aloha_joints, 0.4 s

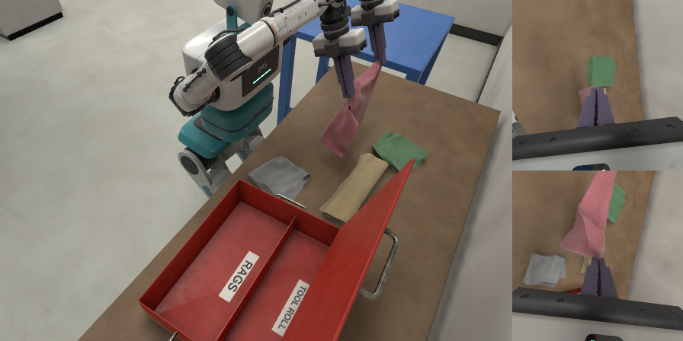R joints 139 12 -95 86 113 -92 -15, 447 -5 305, 41 -1 -91, 91 -2 41, 3. L joints 140 46 -98 103 110 -96 -36, 452 208 303, 42 -1 -91, 91 -5 42, 3. Torso joints 287. Base. Camera 704 -803 904, -38 53 -76, 81 59 1
[2.446, 0.800, -1.703, 1.797, 1.918, -1.675, -0.621, 0.02, 2.418, 0.204, -1.654, 1.497, 1.979, -1.614, -0.270, 0.03, 0.287, 0.000, 0.000, 0.000]

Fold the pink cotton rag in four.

[2.446, 0.800, -1.703, 1.797, 1.918, -1.676, -0.621, 0.04, 2.417, 0.216, -1.653, 1.505, 1.978, -1.618, -0.274, 0.04, 0.287, 0.000, 0.000, 0.000]
